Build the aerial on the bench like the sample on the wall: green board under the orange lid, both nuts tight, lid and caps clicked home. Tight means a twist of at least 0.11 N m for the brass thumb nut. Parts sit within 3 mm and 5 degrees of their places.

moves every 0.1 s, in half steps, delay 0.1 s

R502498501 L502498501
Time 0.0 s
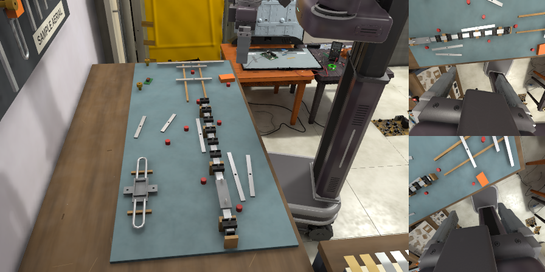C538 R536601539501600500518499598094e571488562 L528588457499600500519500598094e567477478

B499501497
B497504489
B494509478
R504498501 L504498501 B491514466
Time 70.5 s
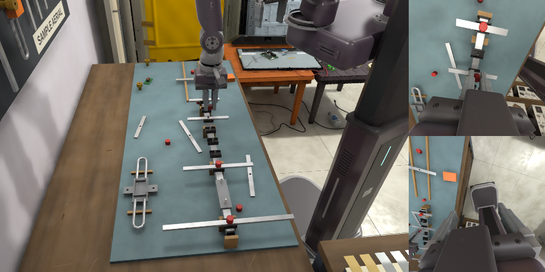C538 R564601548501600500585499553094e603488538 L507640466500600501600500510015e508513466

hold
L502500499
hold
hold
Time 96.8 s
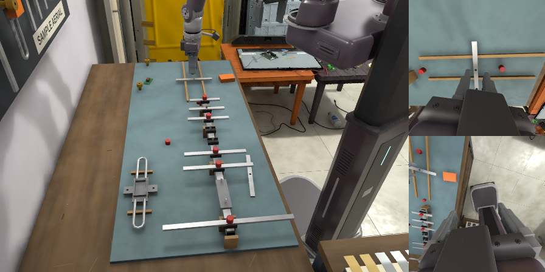C538 R564601548501600500585499553094e603487537 L493648551500600499513501599029e520533525

L500518559
L500514530
L500506509
hold
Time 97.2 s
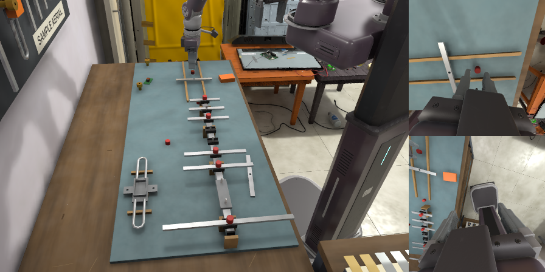C538 R564601548501600500585499553094e603487537 L493651565500600499516501599029e523542531

hold
hold
L502512499
L502526499
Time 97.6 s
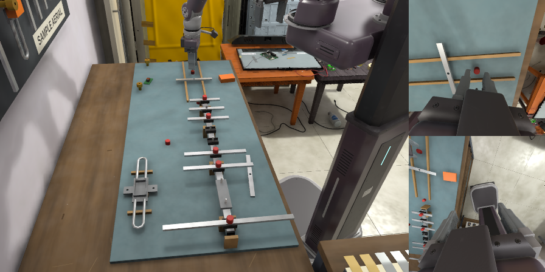C538 R564601548501600500585499553094e603487537 L492652566500600500516500599029e522543531

L502532499
L500526500
L502518499
L502506499500500500470
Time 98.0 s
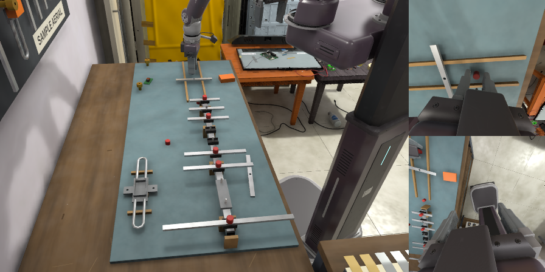C538 R564601548501600500585499553094e603487537 L492658566500600500516500599029e522549531

hold
L503498501
hold
hold
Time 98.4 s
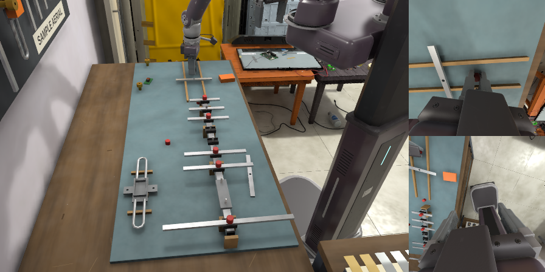C538 R564601548501600500585499553094e603487537 L492659566500600500516500599014e522550531

L502498499
L503494496
L504478491
L506462481
L510458447
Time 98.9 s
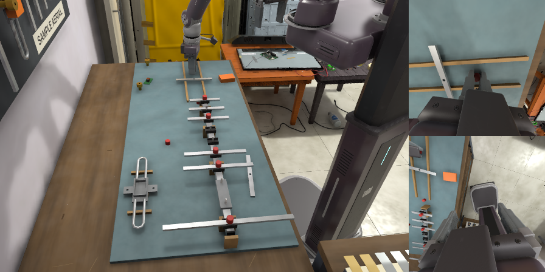C538 R564601548501600500585499553094e603488537 L492658565500600500516500599014e522548531

L516462412
L520466382
L524468369
L524470364
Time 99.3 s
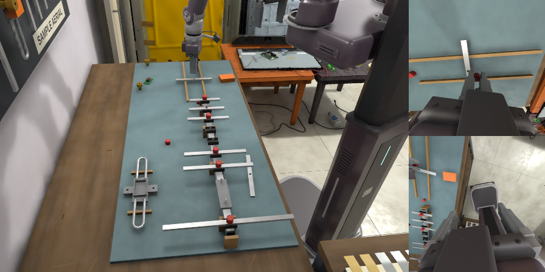C538 R564601548501600500585499553094e603488537 L494650549500600501516499599014e519533524

L525470366
L525470366
L525470366
L523472365
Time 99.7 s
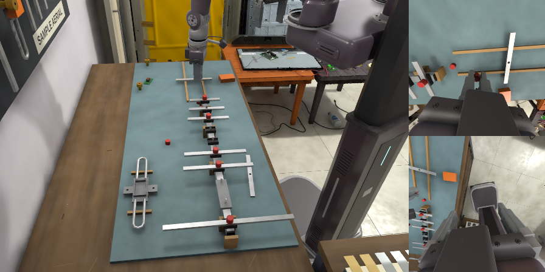C538 R564601548501600500585499553094e603488538 L498644522500600501516499599014e515521510

L524476367499500498500
Re498500501 L523482370e502482394
Re496500502 L521488375e522492390
Re496500502 L517500402e528504412
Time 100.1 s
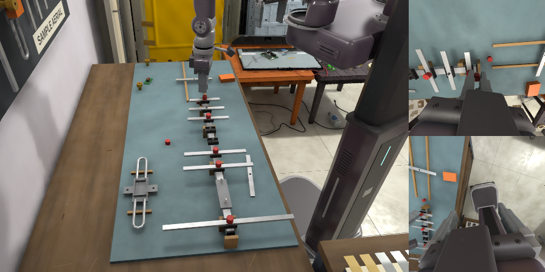C538 R564601548501600500585499553094e603488538 L503640493500600500516500599014e512514490

Re498498501 L511508433e521512441
L504508466e515512469
Re500502500 Le514508488
hold
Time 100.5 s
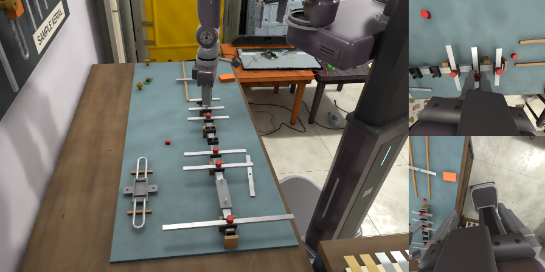C538 R564601548501600500585499553094e603487538 L505641478500600500516500599014e516515477

hold
hold
L500504500
Re498500501 L501510502e500514500
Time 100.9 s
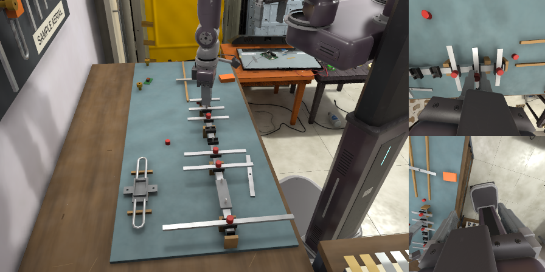C538 R564601548501600500585499553094e603487538 L505641478500600500516500599014e517516477

Re496500502 L501514502e504516500
L502512499e501516497
L502512499e496514497
Re500502500 L502512499e499514498
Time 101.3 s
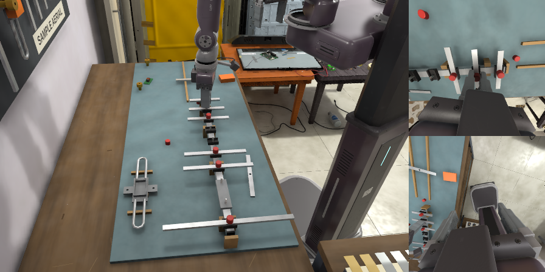C538 R564601548501600500585499553094e602487538 L505644478501600500516500599014e517519477

L503510501e499512498
Re496500502 L503508501e504510498
hold
hold
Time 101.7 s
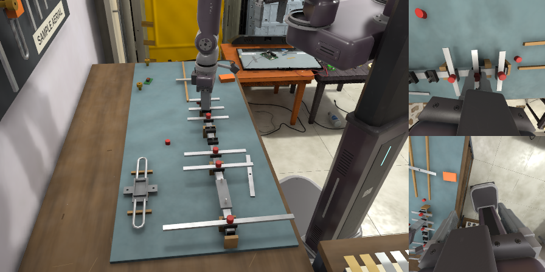C538 R564601548501600500585499553094e602487538 L504646478500600500516500599014e517521477

hold
hold
L503502501500500500513
L503498501
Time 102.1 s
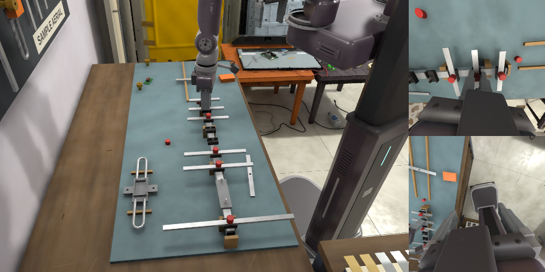C538 R564601548501600500585499553094e602487538 L504646478501600500516500599014e518521477

L503496501
L503490501
L503472501
L502454504
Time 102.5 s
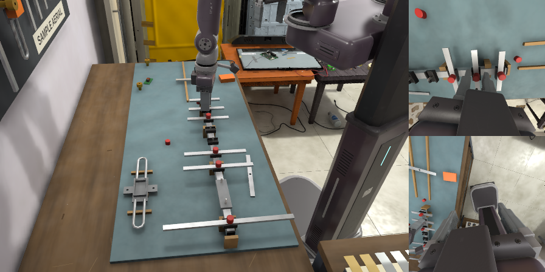C538 R563601548501600500585499553094e602487538 L504645478501600500516500599027e518520477

L497456515
L492470532500498500500
L483490561500494500500
L477506588502490499500
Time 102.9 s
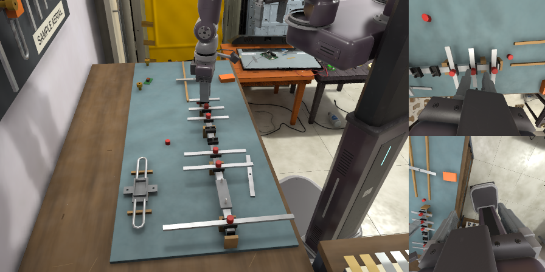C538 R564601548501600500585499553094e602487538 L503638482500600500515500599027e521513479

L469516607502486499500
L467520616501486502500
L467522620501486502500
L467522620503486501500
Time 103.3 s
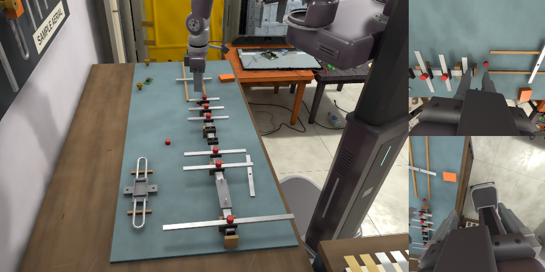C538 R563601548501600500585499553094e602487538 L497640502500600499507501600027e519518494

L465522621503484501500
L466524618503486501500
L467524616503486501500
L469524610503488501500
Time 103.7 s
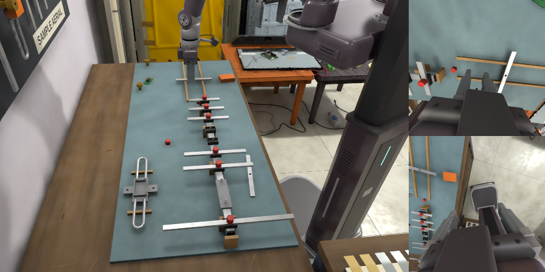C538 R564601548501600500585499553094e602487538 L490645527501600499496501600027e519528509

L478524585
L487522555
L494514526
hold
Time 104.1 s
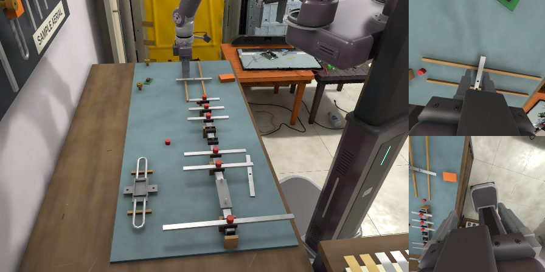C538 R564601549501600500585499553094e602487538 L485651545501600499491501600027e518539518

L501500502
hold
hold
hold
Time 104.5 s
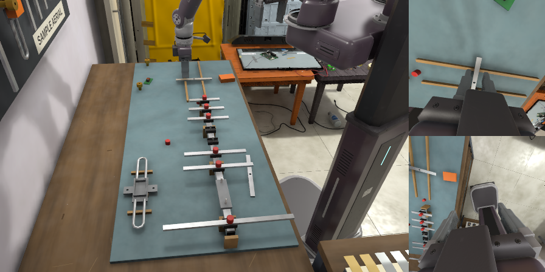C538 R564601548501600500585499553094e602487538 L485652547501600500491500600027e518541518

L502508499
L504520498498498501500
L504522498
L504518498
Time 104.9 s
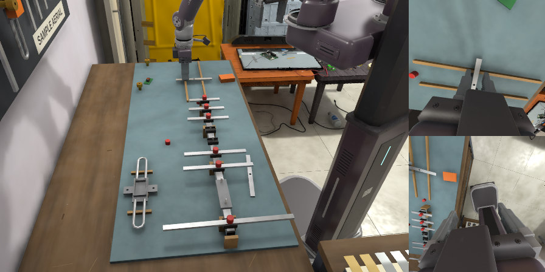C538 R564601548501600500585499553094e602487538 L485654547500600500491500600027e518543518

L502512499501500502500
L502508499
L502502499
L502500499500500500472
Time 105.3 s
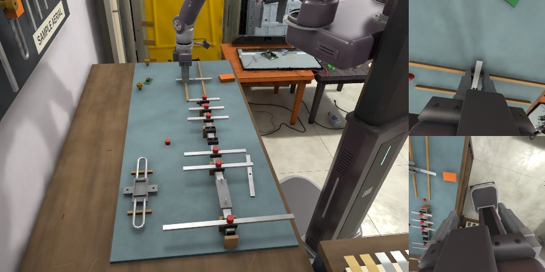C538 R564601548501600500585499553094e602487538 L485657547500600500490500600027e518546519

hold
hold
hold
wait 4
L504494498
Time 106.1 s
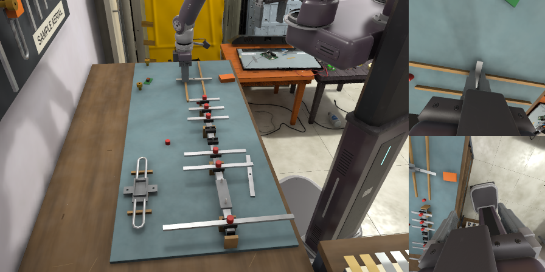C538 R564601548501600500585499553094e602487538 L485657547500600500490500600010e518546519

L504480491
L506464478
L511456444
L516458412
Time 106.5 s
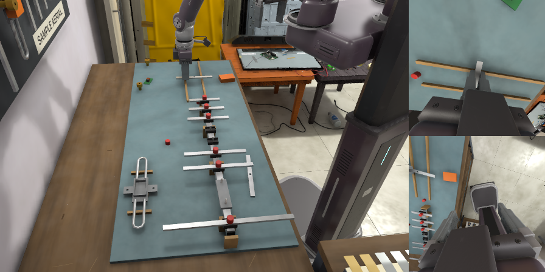C538 R564601548501600500585499553094e602487538 L485653543500600500490500600010e518542517

L519462388
L520466378
L522466372
L523466374
